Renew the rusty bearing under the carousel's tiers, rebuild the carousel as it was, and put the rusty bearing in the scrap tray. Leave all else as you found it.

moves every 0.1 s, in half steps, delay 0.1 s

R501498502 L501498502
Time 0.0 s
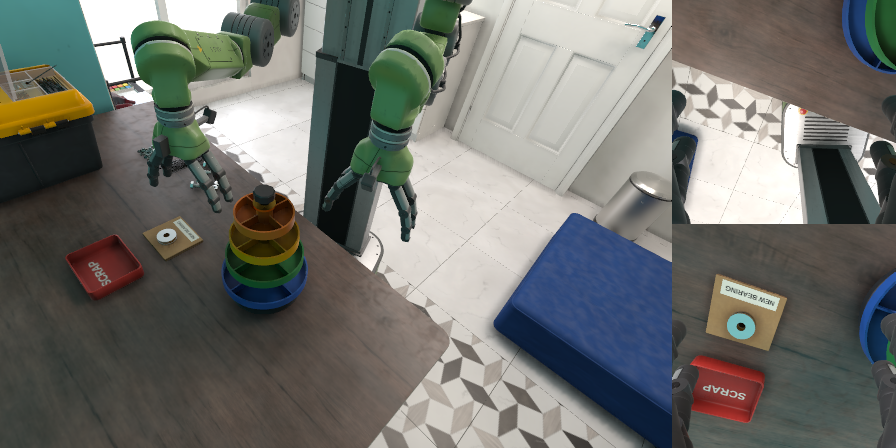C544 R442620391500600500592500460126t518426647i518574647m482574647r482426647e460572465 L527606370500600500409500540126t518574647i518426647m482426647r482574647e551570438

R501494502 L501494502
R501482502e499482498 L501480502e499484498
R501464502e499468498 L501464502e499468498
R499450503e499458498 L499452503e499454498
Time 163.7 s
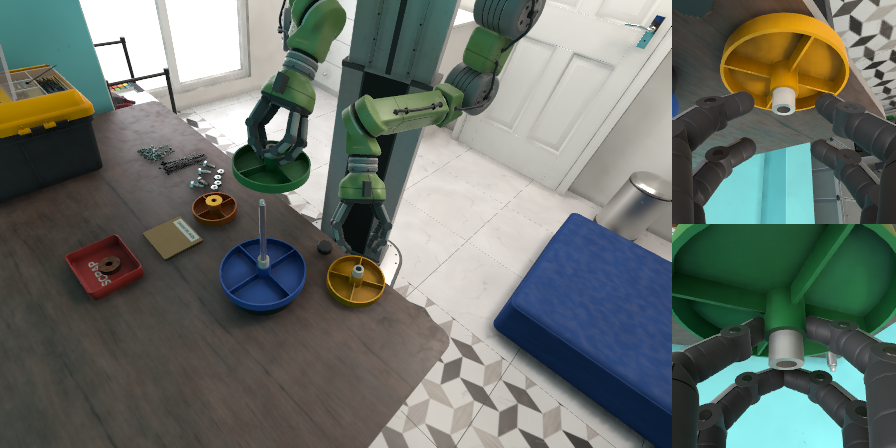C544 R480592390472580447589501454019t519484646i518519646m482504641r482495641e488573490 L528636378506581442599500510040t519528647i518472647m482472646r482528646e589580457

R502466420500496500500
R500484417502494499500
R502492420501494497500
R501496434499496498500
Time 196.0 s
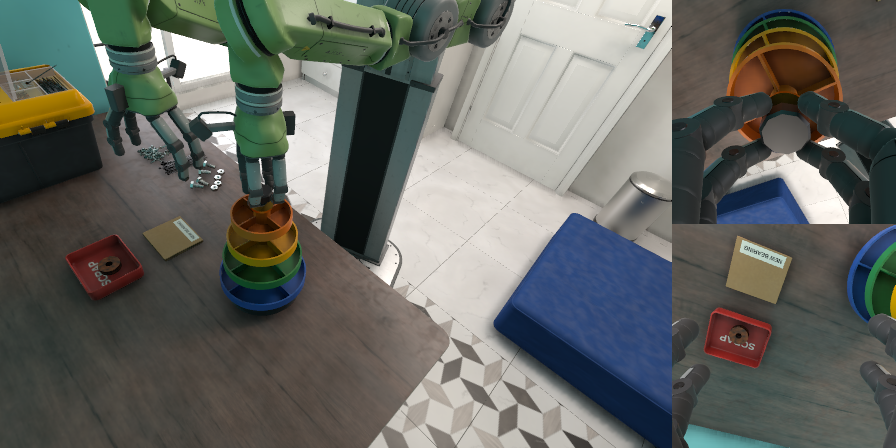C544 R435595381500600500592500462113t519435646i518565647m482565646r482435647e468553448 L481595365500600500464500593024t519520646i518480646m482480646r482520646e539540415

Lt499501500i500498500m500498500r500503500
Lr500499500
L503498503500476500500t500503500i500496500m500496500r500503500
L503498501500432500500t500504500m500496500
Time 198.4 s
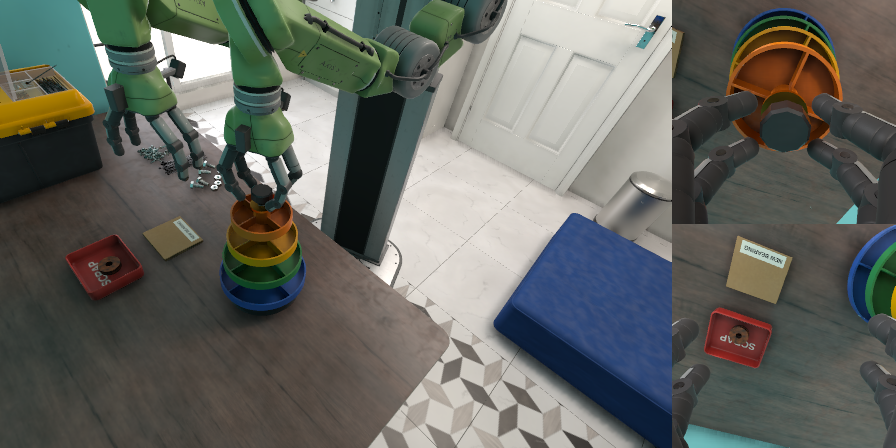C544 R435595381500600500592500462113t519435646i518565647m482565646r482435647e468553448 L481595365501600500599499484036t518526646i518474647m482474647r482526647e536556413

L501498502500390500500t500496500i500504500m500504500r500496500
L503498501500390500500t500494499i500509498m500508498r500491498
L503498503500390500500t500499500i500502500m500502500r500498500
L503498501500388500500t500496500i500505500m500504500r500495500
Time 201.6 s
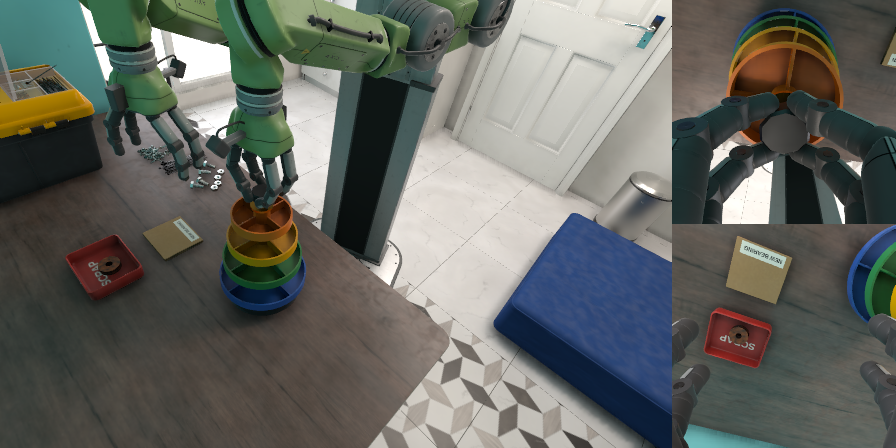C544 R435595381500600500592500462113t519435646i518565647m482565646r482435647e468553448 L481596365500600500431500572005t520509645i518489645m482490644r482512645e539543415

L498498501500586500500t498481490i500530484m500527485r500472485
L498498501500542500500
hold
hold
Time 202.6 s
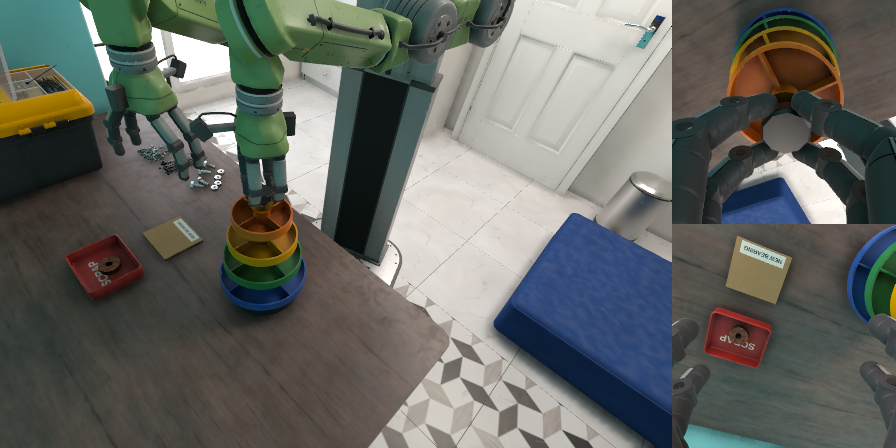C544 R435595381500600500592500462113t519435646i518565647m482565646r482435647e468553448 L481595365500600500464500593016t520516646i518485646m482486646r482516646e539541415

L501500502500500500500t499504501i500495501m500493501r500506501
Lt499500500i500499500m500499500r500501500
L503498503501492502500t500502500i500498500m500498500r500503500
L503498503501456502500t500503500i500496500m500497500r500503500
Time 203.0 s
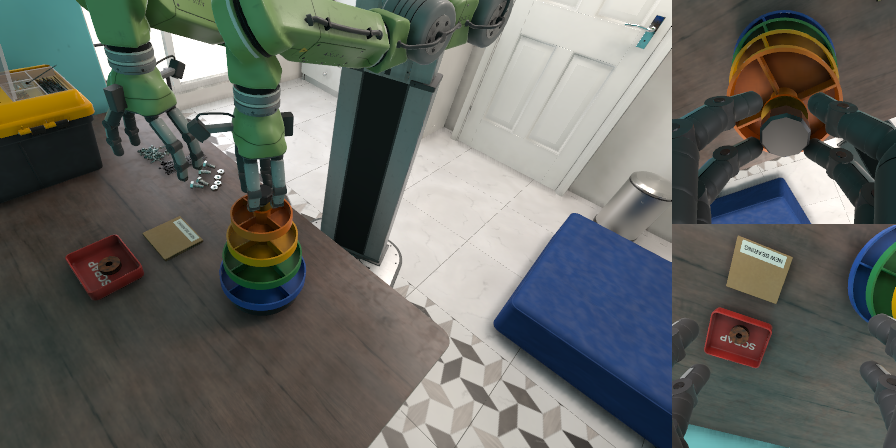C544 R435595381500600500592500462113t519435646i518565647m482565646r482435647e468553448 L480596365500600500464500593029t518523647i518478647m482477647r482523647e539541415

L503498503500418500500
L503498501499400498500i500498500
L501498502500398500500
L501498502498398501500
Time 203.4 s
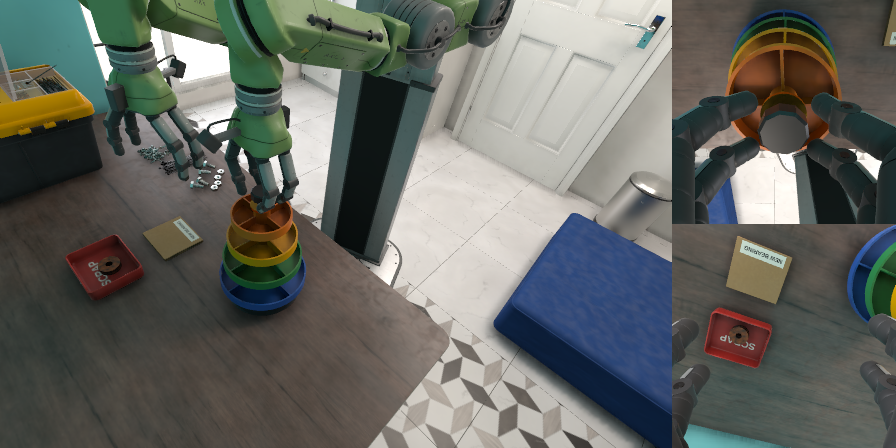C544 R435595381500600500592500462113t519435646i518565647m482565646r482435647e468553448 L481595365500600500417500556036t518526647i518474647m482474647r482526647e538545415

L503498501500396500500
L503498501500396500500
L503500501500398500500
L502500504500398500500
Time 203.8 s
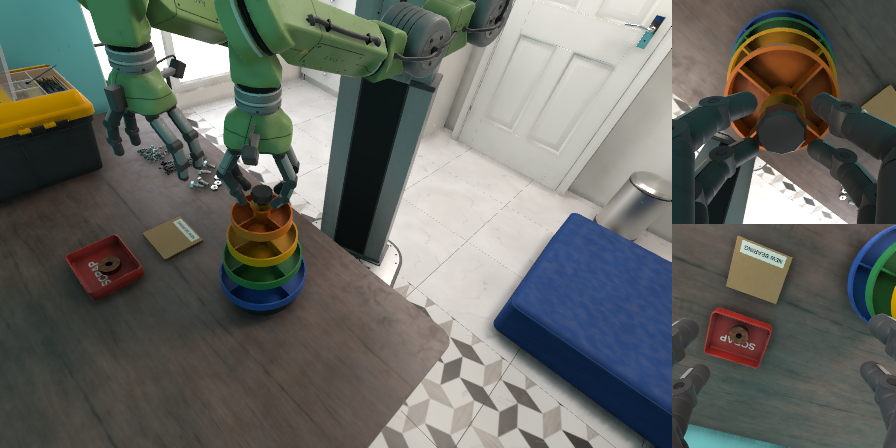C544 R435595381500600500592500462113t519435646i518565647m482565646r482435647e468553448 L480595365500600500402500482036t518526647i518474647m482474647r482526647e538548415

L503498501500396500500
L503498501500396500500
L503498501500398500500
L503498501500398500500
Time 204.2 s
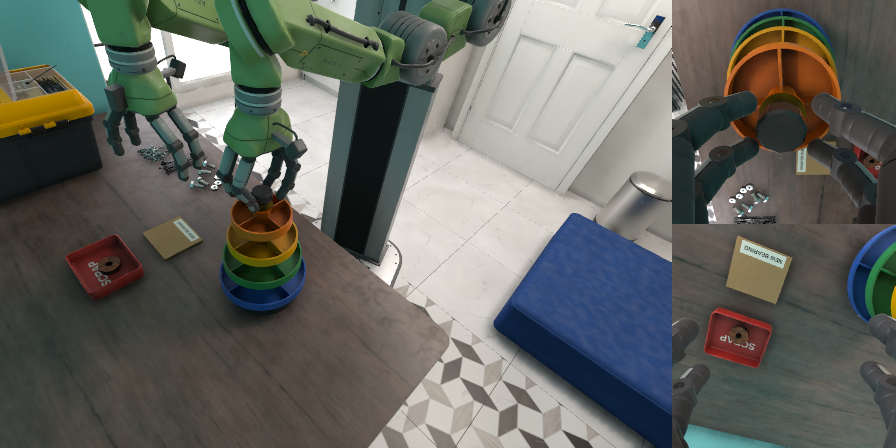C544 R435595381500600500592500462113t519435646i518565647m482565646r482435647e468553448 L480595365500600499442499418036t518526647i518474647m482474647r482526647e537551414

L503500503500396500500
L503498501500398500500
L503498501500398500500
L501498502500396500500
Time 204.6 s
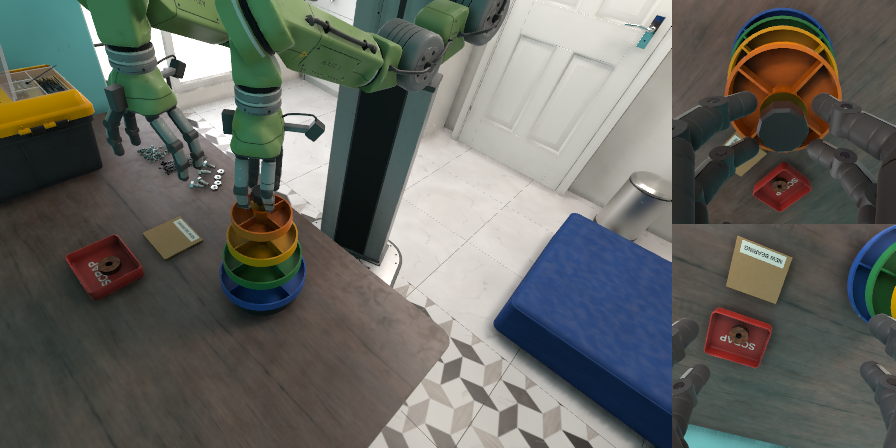C544 R435595381500600500592500462113t519435646i518565647m482565646r482435647e468553448 L480595365500600499515499401036t518526647i518474647m482474647r482526647e537554414

L501498502500398500500
L503498501500398500500
L503498501500396500500
L503500503500396500500
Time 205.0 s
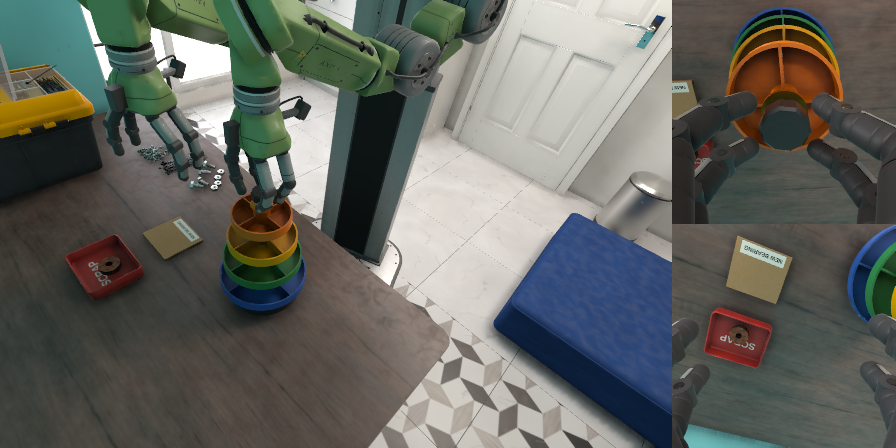C544 R435595381500600500592500462113t519435646i518565647m482565646r482435647e468553448 L480595364501600500580499440036t518526647i518474647m482474647r482526647e536556413

L503498503500398500500
L503498503501398502500
L503498501500398500500t500496500i500504500m500504500r500497500
L503498501500398500500t500496499i500505499m500506499r500495499
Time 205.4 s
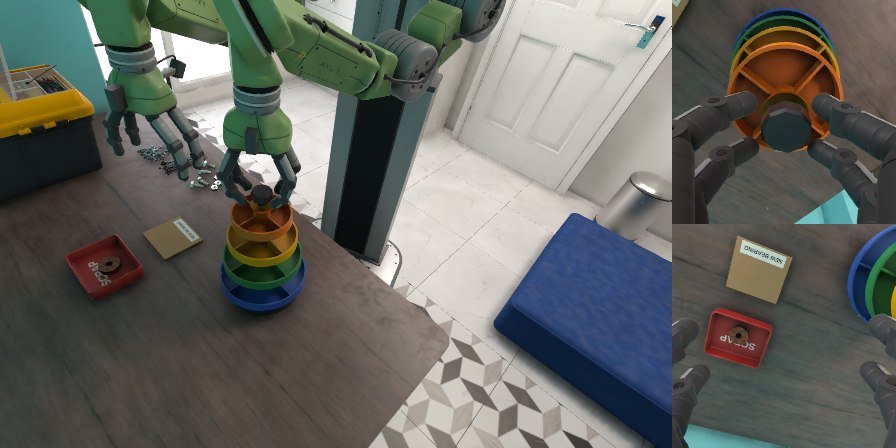C544 R435595381500600500592500462113t519435646i518565647m482565646r482435647e468553448 L480595365500600500599500514036t518526647i518474647m482474647r482526647e536558413

L503498501500396500500t500490497i500514496m500514496r500486496
L503498501500396500500t500496500i500504500m500504500r500496500
L503498501500404500500t500493501i500503501m500503501r500494501
L503498503500442500500t500503502i500501502m500501502r500504502
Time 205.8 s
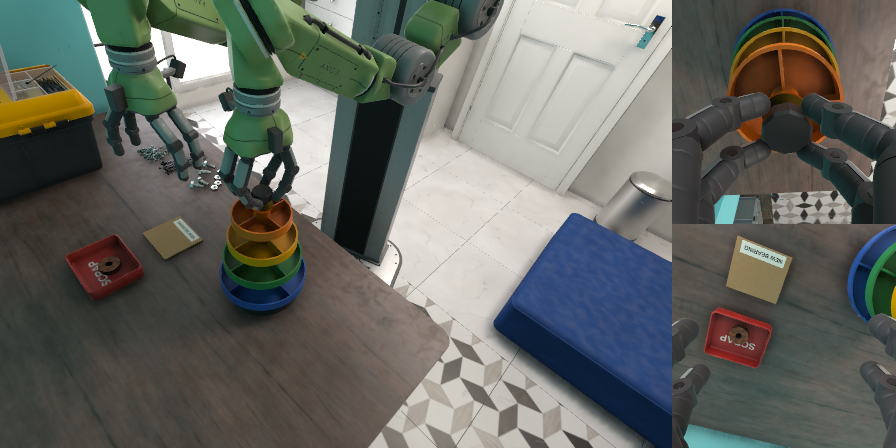C544 R435595381500600500592500462113t519435646i518565647m482565646r482435647e468553448 L480596364500600500561499579019t518518646i518483646m482483646r482518646e535559412

L502498504498486501500t500503500i500504500m500504500
L501498502498542501500i500505500m500505500
L503498501500588500500t500490497i500509496m500509496r500488496
L503498503500608500500t500481494i500519491m500519491r500475491
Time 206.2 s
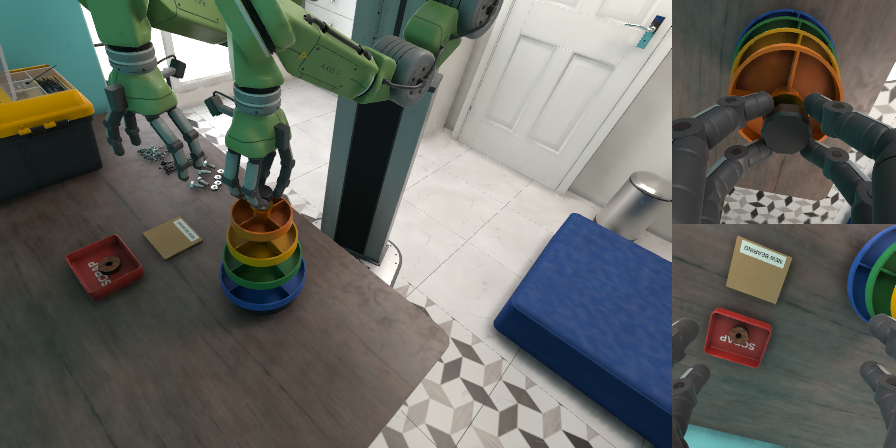C544 R435595381500600500592500462113t519435646i518565647m482565646r482435647e468553448 L480596364500600500566500575017t519520646i518486646m482487646r482520647e535559413

L503498503500612500500t500476490i500527484m500527484r500467484
L503498501500612500500i500527485m500527485r500471485
L503498501500612500500i500527484
L503498501500610500500i500528484m500524486r500475486
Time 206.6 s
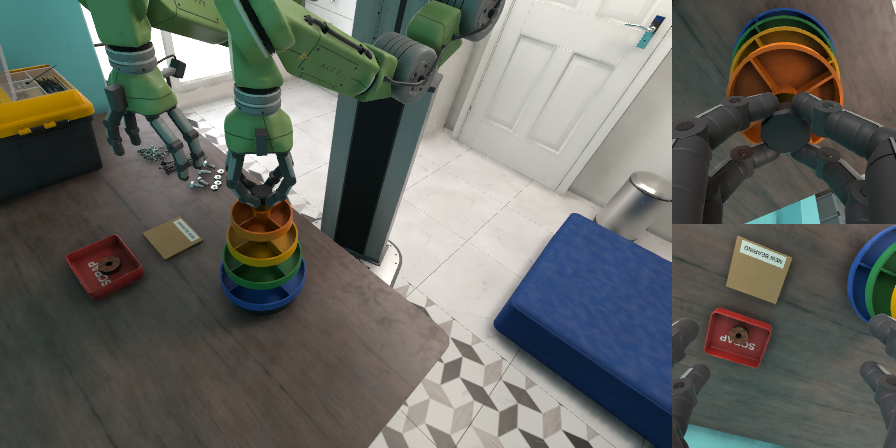C544 R435595381500600500592500462113t519435646i518565647m482565646r482435647e468553448 L480596365500600500600500502007t520512645i518489645m482491644r482512645e536557413

L503498501500610500500i500526485r500474485
L503498501500612500500r500474486
L503498501500612500500
L502498499500610500500
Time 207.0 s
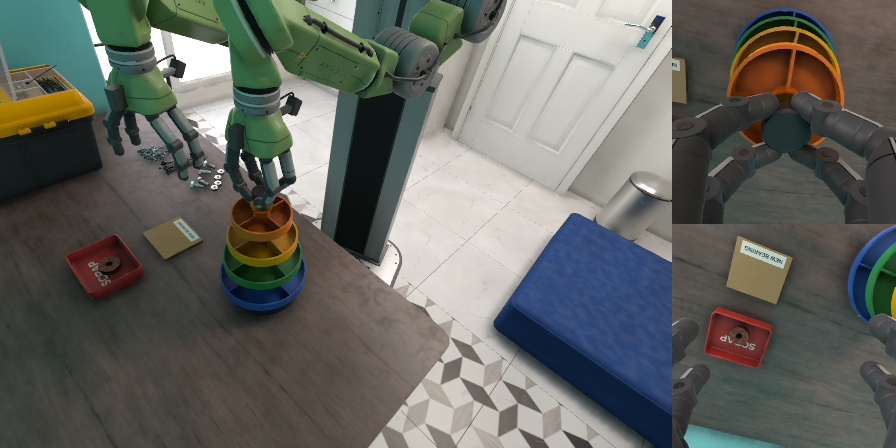C544 R435595381500600500592500462113t519435646i518565647m482565646r482435647e468553448 L480596365501600500568499427007t520512645i518488645m482492644r482511644e536555414

L504498498500610500500
L504498498499610503500
L502498499499610503500
L501498497500612500500
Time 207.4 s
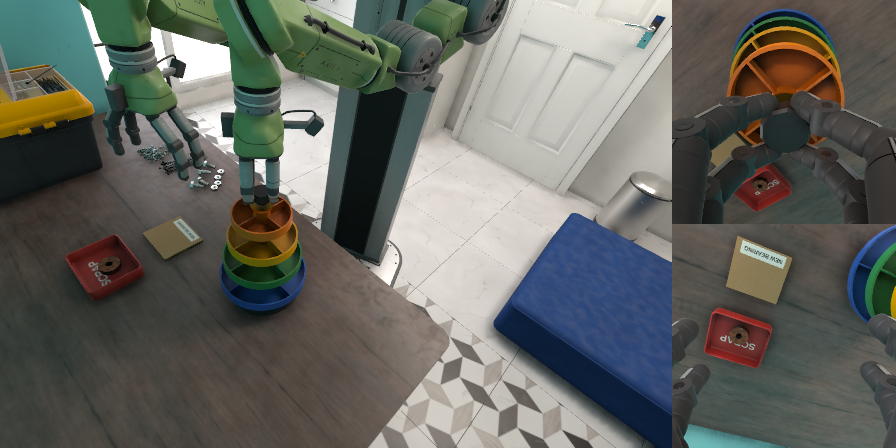C544 R435595382500600500592500462113t519435646i518565647m482565646r482435647e468553448 L481596365500600500493500400007t520511645i518488645m482491644r482511644e537553414

L501498497500612500500
L501498497498612501500
L501498497498610501500
L501498497500610500500
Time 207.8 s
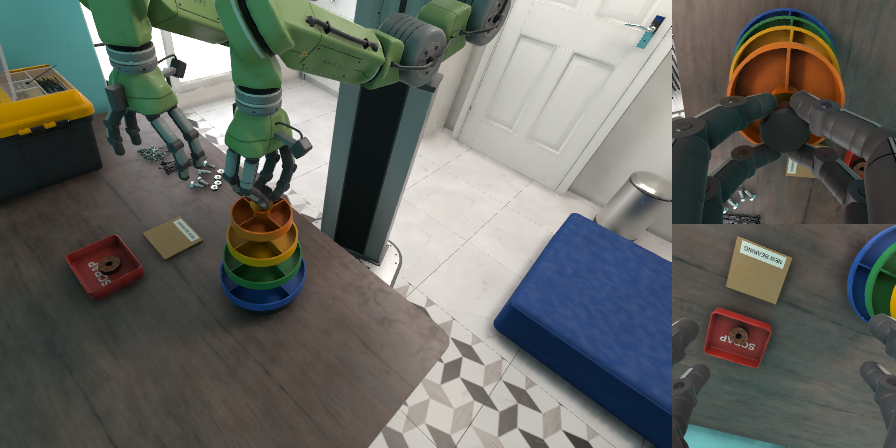C544 R435595381500600500592500462113t519435646i518565647m482565646r482435647e468553448 L481596365500600500421500439007t520511645i518488645m482491644r482510644e538550415

L501498497501612502500
L499498498499612503500
L499498498498610501500
L499498498500610500500
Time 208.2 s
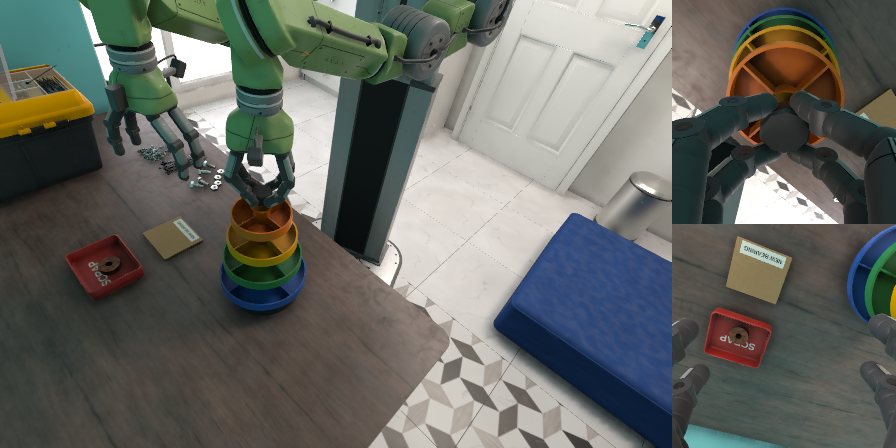C544 R435595381500600500592500462113t519435646i518565647m482565646r482435647e468553448 L481596365500600500401500517007t520511645i518488645m482491644r482510644e538547415

L497498499500610500500
L497498499501612502500
L497498499501604502500
L497498499500564500500
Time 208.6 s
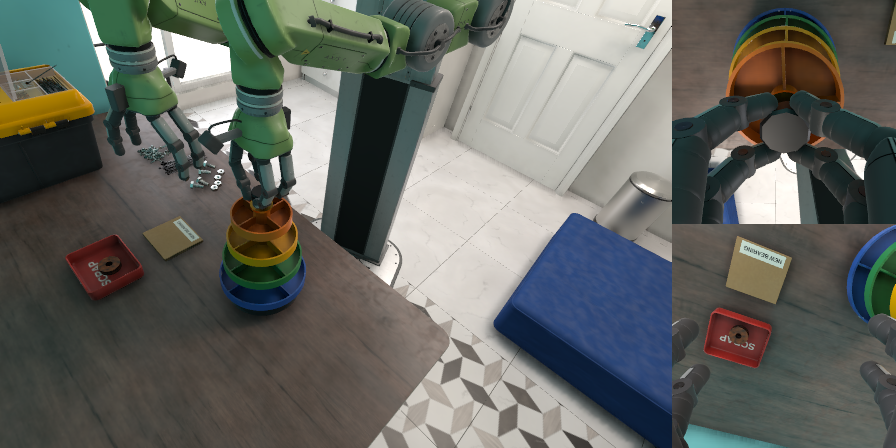C544 R435595381500600500592500462113t519435646i518565647m482565646r482435647e468553448 L481596365500600500446500584007t520511645i518488645m482491644r482510644e539543415

L498496501500524500500
hold
hold
L498496501498498501500i500526486m500523487
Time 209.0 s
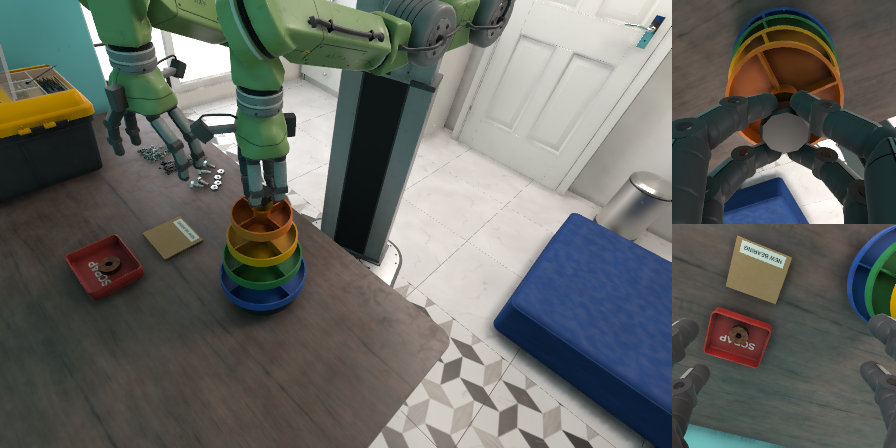C544 R435595381500600500592500462113t519435646i518565647m482565646r482435647e468553448 L481596365500600501463499593007t520511645i518488645m482491644r482511644e539542415

Lt499489494i500519491m500516492r500483491
Lt499501499i500503498m500500499r500498499
Lt499509501i500492501m500489502r500509502
Lt499510502i500490502m500487503r500511502
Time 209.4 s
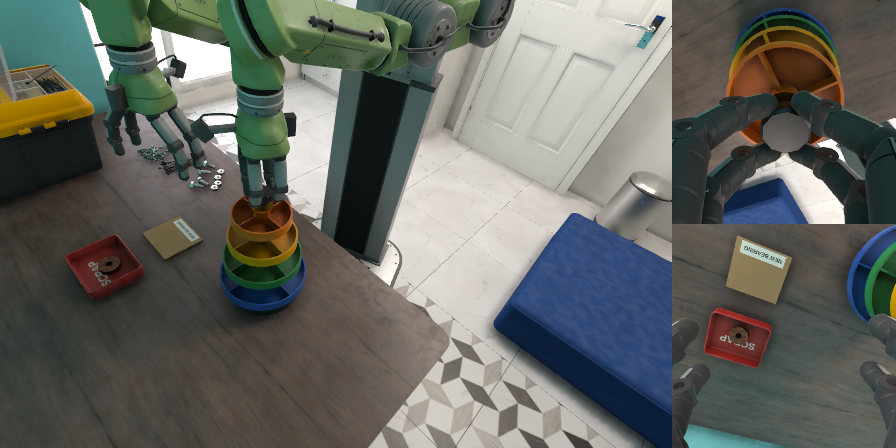C544 R435595381500600500592500462113t519435646i518565647m482565646r482435647e468553448 L481596365500600500463500593010t520513645i518487645m482490644r482512645e539543415

L496498502t498509502i500490502m500487503r500511502
Lt499504501i500495501m500493501r500508501
Lt499500500i500499500m500499500r500502500
L503498501500492500500t500502500i500498500m500498500r500502500
